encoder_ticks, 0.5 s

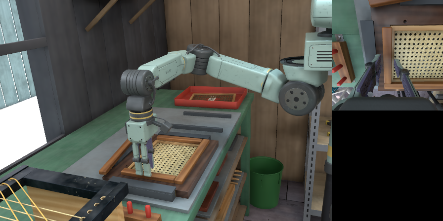R joints 15 106 -87 101 -74 89 -92, 621 304 72, 0 0 -100, -1 -100 0, 33. Torso joints 594. Base. Camera 234 996 505, 39 -86 -32, -92 -39 -8
2215,3252,1054,3203,1207,3065,1001,33,594,0,0,2048

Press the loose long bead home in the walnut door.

2260,3292,1051,3125,1243,3080,1213,34,594,0,0,2048
